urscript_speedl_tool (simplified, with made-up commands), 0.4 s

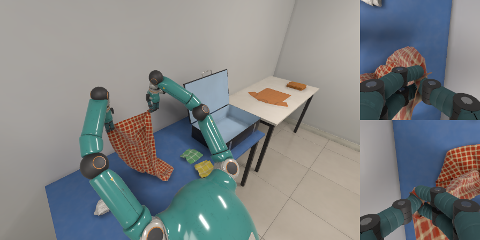R -179 526 901, -23 93 27, 61 36 -71, 0, tips 0 -6 145, 12 2 146, -12 4 147. L -386 542 734, -17 95 27, -58 -31 75, 0, tips 0 -1 144, 12 -4 146, -12 -3 147. Base. Camera 1011, -1 56 83, 100 1 0

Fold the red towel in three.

right: speedl(in_tool([0.020, -0.011, 0.008, -0.05, 0.01, 0.01]), a=5)
right: rq_move(255)
right: set_thumb([0.000, 0.000, 0.000])
right: set_index([0.000, 0.000, 0.000])
right: set_middle([0.000, 0.000, 0.000])
left: speedl(in_tool([-0.008, 0.012, -0.023, -0.06, 0.06, -0.07]), a=5)
left: rq_move(255)
left: set_thumb([0.000, 0.000, 0.003])
left: set_index([0.000, 0.000, 0.000])
left: set_middle([0.000, 0.000, 0.000])
set_base([0.000, 0.000, 0.000])
